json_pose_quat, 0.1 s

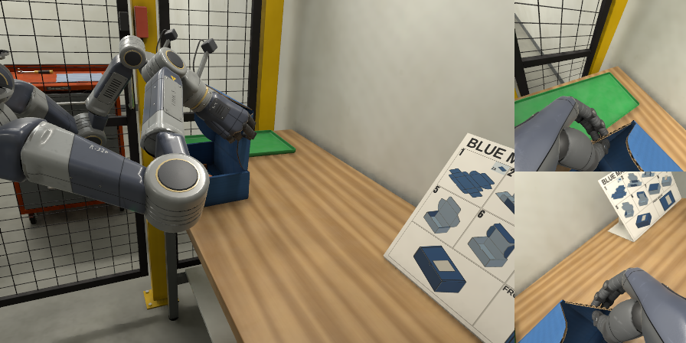R 591 -110 1052, 61 49 -62, 45 -86 -23, 0, tips 15 43 121, 23 54 123, 6 58 123, -10 41 57, -22 42 51. L 605 154 1052, 56 -55 -62, -54 -81 23, 0, tips 17 -43 121, 22 -56 122, 5 -57 122, -9 -41 58, -21 -40 52. Base. Camera 159 -851 1321, 50 77 -40, 85 -52 6
{"right": {"position": [0.591, -0.110, 1.052], "rotation": [0.202, -0.885, -0.167, -0.385], "gripper": 0.000, "thumb": [0.015, 0.043, 0.121], "index": [0.023, 0.054, 0.123], "middle": [0.006, 0.058, 0.123], "ring": [-0.010, 0.041, 0.057], "little": [-0.022, 0.042, 0.051]}, "left": {"position": [0.605, 0.154, 1.052], "rotation": [0.223, 0.873, -0.215, 0.376], "gripper": 0.000, "thumb": [0.017, -0.043, 0.121], "index": [0.022, -0.056, 0.122], "middle": [0.005, -0.057, 0.122], "ring": [-0.009, -0.041, 0.058], "little": [-0.021, -0.040, 0.052]}, "base": [0.000, 0.000, 0.000]}

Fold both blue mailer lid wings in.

{"right": {"position": [0.584, -0.083, 1.047], "rotation": [0.186, -0.852, -0.188, -0.453], "thumb": [0.020, 0.064, 0.111], "index": [0.020, 0.041, 0.117], "middle": [0.006, 0.045, 0.117], "ring": [-0.010, 0.043, 0.056], "little": [-0.021, 0.041, 0.052]}, "left": {"position": [0.596, 0.130, 1.047], "rotation": [0.214, 0.839, -0.233, 0.442], "thumb": [0.019, -0.065, 0.110], "index": [0.021, -0.043, 0.118], "middle": [0.005, -0.048, 0.118], "ring": [-0.010, -0.041, 0.057]}}
